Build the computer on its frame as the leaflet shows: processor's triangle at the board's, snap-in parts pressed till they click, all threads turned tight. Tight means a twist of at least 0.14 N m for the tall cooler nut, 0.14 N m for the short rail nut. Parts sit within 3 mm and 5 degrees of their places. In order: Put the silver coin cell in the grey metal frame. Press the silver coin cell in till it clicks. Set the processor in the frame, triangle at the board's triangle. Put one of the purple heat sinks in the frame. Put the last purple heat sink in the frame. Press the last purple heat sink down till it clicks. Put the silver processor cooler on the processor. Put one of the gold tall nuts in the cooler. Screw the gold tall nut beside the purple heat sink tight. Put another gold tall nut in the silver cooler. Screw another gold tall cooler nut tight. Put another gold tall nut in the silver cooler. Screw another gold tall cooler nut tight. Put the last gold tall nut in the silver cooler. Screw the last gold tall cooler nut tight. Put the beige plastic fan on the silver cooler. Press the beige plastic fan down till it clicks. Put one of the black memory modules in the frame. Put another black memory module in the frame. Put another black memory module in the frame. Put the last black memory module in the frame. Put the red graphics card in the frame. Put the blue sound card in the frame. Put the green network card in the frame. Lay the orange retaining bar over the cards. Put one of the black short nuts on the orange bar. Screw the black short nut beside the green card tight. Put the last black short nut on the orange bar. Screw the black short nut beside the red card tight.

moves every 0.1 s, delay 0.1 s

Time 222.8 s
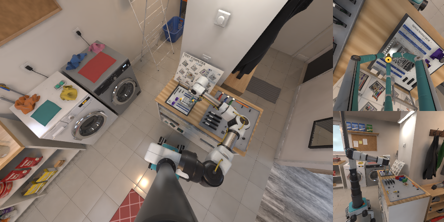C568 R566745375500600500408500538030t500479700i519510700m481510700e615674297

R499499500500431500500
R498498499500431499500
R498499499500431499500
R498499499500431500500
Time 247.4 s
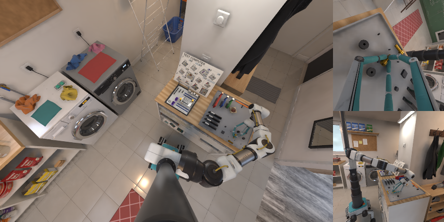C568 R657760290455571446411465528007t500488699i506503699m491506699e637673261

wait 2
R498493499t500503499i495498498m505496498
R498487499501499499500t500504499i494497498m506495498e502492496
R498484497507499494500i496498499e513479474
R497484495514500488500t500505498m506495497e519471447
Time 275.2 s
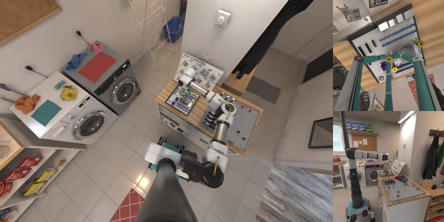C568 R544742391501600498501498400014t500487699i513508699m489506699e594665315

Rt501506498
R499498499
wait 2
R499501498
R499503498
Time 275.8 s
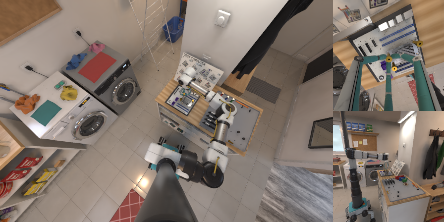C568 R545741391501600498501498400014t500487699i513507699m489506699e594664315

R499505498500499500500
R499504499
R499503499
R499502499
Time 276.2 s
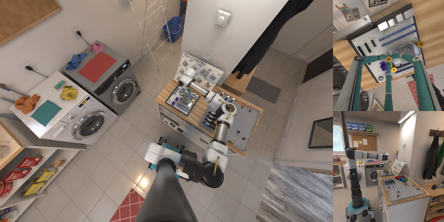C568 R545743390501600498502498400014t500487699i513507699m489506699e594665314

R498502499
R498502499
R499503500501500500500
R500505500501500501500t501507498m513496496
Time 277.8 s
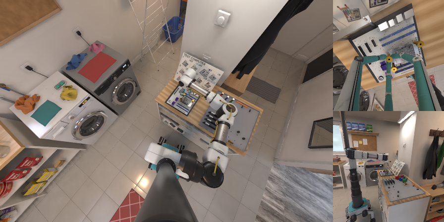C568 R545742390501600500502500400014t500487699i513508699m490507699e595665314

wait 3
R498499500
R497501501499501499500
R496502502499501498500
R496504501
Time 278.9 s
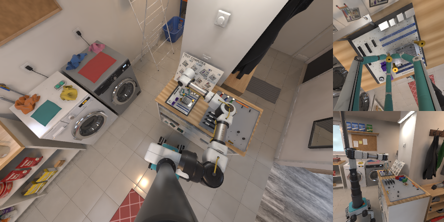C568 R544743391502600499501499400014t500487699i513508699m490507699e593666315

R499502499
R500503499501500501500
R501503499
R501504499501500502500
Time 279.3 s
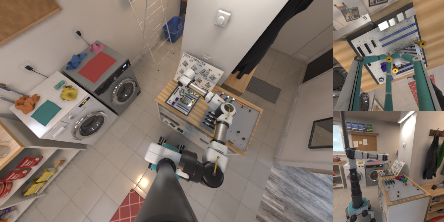C568 R544744391502600499501499400014t500487699i513508699m490506699e593666314

R501503499501500502500
R500502499
hold
Rt501509497i484491494m515495495
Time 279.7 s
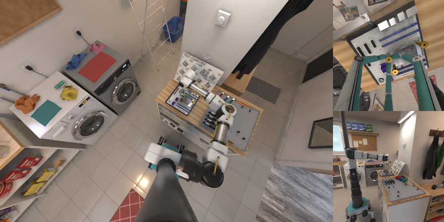C568 R545746391500600500501500400014t500487699i512508698m489507699e595667313

Rt501510497i483490493m517494494
Rt501511496i482489492m518493493
R501500499500507500500t501512496i481488492m520492493
R501500499500528500500t501512496m520492492
R501499499500549500500t501512496i481489492
R501499499499563500500e499505499
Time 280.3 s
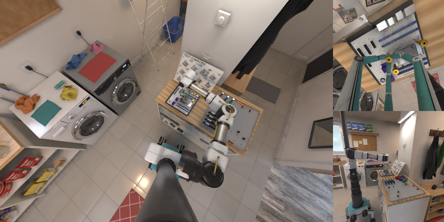C568 R545746391499600501491501400013t500488699i512507698m489507699e596668313

R500499499499568500500
R500499499499570500500
R500498499500570500500
R500498498500569500500e499507499
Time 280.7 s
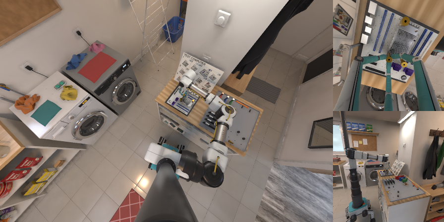C568 R545746391499600500423500436013t500488699i512507698m489507699e595670313

R499498498500569500500
R499497499500569500500
R499497499500569500500
R499497499500569500500e497507500
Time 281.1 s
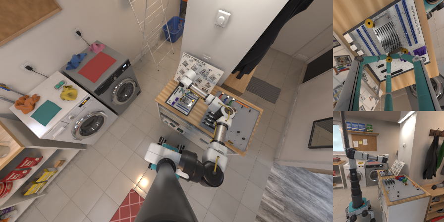C568 R545746390500600500401500514013t500488699i512507698m489507699e595673312

R498497499500569501500
R498496499500569501500
R498496499500569501500
R498497500500569500500e494509500
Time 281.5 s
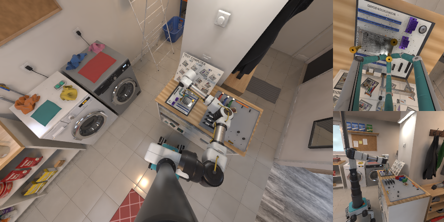C568 R545745390499600500444499583013t500488699i514507699m490507699e594676312

R498497500500569500500t501512496i479491492
R498497500500569500500
R498497500500569500500
R499497501500569500500t501513495i478491491e493511500
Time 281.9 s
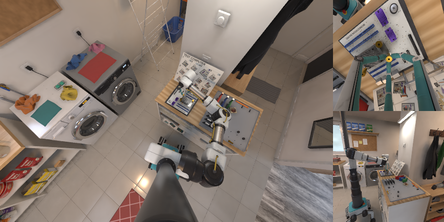C568 R545746390500600500524500597013t500487699i513506699m490506699e592681311

R499497501500569500500
R499497501500569500500
R499497501500569500500t501509497i486494495m512495496e492512499
R499497501500569500500t500502499i497499499m503499499
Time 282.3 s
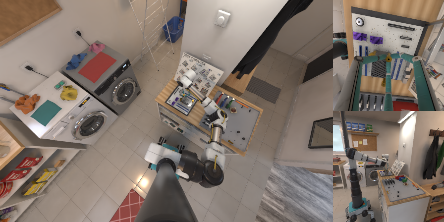C568 R545746390499600500588501548013t500487699i513506698m490506699e590685311

R500497501501555500500t500499500i501500500m500501500
R500497501501514500500t500499500i502501500m500501499
R500498500500471499500t500499500i503501500m500501499
R500499499500443499500t500498500i503502500m499500499e508484503
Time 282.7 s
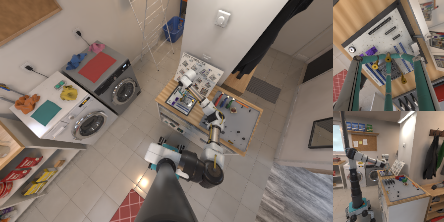C568 R545745391499600500599501487018t500485699i514507699m487508700e588689310

R499499499500434499500t500495500i504503501m495503500
R499499499501432500500t500495500m495503500
R499499499500431500500t500497500
R499499499500431500500
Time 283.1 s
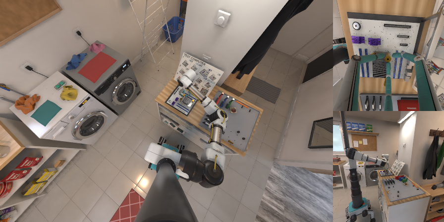C568 R545745391500600500583500556028t500479699i518510699m483510699e590684311

R498499499500431500500e506484503
R499499499500431500500
R499499499500431500500
R499499499500431500500
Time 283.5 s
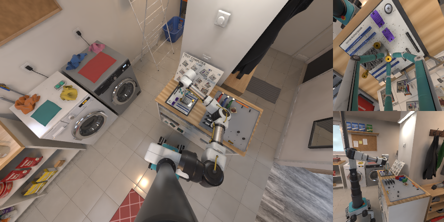C568 R545745391500600500514500599030t500478699i518510700m481511699e593679312

R498499499500432500500
R499499500501432499500e503488502
R499499500501431499500
R499498500501431500500
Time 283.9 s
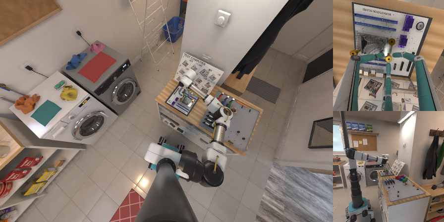C568 R545745390500600500436500577030t500478699i518510700m481511699e594676312

R498499499500431500500
R498499499500431500500
R499499499500431499500e500491502
R499498499500431499500
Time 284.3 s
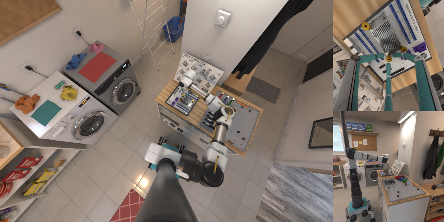C568 R545745391499600500400499504030t500478699i518510700m481511699e595672313

R499498499501432499500
R499499499501432500500
R499499499500431500500e501492501
R499499499500431500500
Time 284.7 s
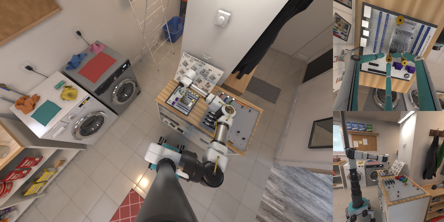C568 R545745391500600501430500429030t500478699i518510700m481511699e595670313

R498499500500431499500t500504500i496498500m503498500
R498499500501431500500t500505500i495498500
R499499499501438500500t500505500i495498500m503498500e501494501
R499499499500459500500t500505500i495498500m504498500
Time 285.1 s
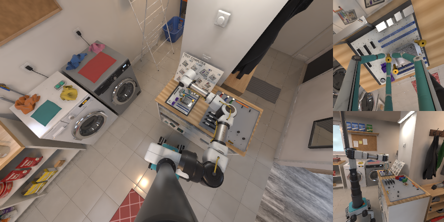C568 R545745391500600500506500400023t500482699i515509700m484510699e595667313

Rt500505500i496497500
Rt500501500i496497500m504498500
Rt500503499i495497498m504498499
Rt500509497i488493495m511494496
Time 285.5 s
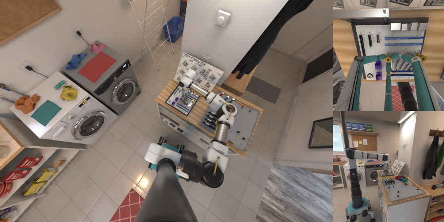C568 R545745391499600500540500409017t500486700i512507700m486508700e595666314

Rt500515494i482489491m517490492
Rt500516494i481489491m518489492
R498498499500516500500t500515495i482488492
R498498499500539500500t500514495
R498498499500558500500
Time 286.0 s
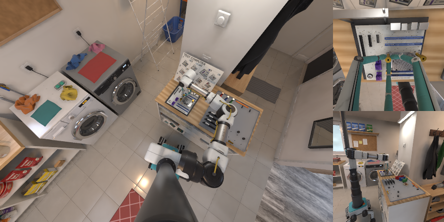C568 R545745391499600500537500407013t500487699i510507699m488508699e595666313

R498498499500566500500m516488493e500504499
R497498499500568500500
R497498499500569500500
R497498499500569500500
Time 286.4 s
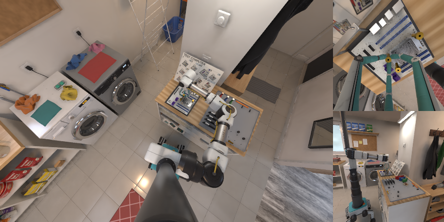C568 R545745390499600500464500407013t500487699i511506699m489508699e595668313

R498498500500569500500m514487493
R498498500500568500500e497508500
R498498500500569500500
R498498500500569500500e497507500
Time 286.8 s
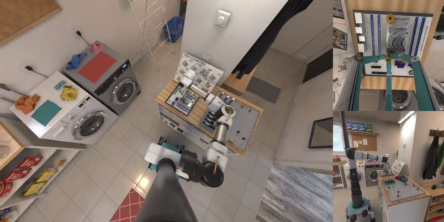C568 R544745390500600500407500463013t500487699i511506699m489508699e595671313

R499498500500569501500
R499498500500569501500
R499498500500569500500e498509498
R499498500500569500500
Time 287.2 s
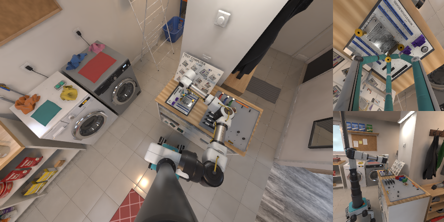C568 R544745390499600500410499544013t500487699i511506699m489508699e594674312

R499498500499569500500
R499499499500569500500i481490491m514486493e496509500
R499498499500569500500
R500498499500568500500
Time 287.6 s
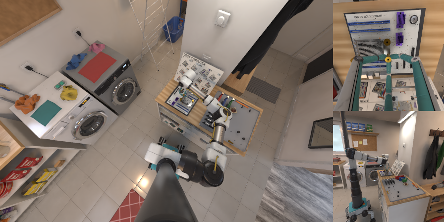C568 R544745390499600500473500596013t500487699i510506699m488507699e593678312

R500498499500568501500
R500498499500569500500e495511499
R499499498500569500500
R499498498499569500500
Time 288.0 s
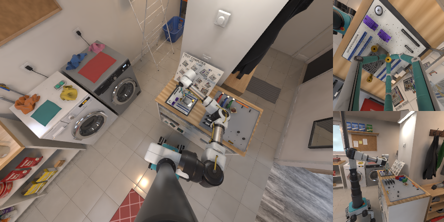C568 R544745390499600500553500585013t500487699i510507699m488507699e592682311

R499498498499569500500t500513496i484489493m513488494
R499498498500569500500t500506498i492495497m506494497e491513499
R498498498500567500500t500499500i500501500m499500500
R498499498500535500500i500501500m499500500
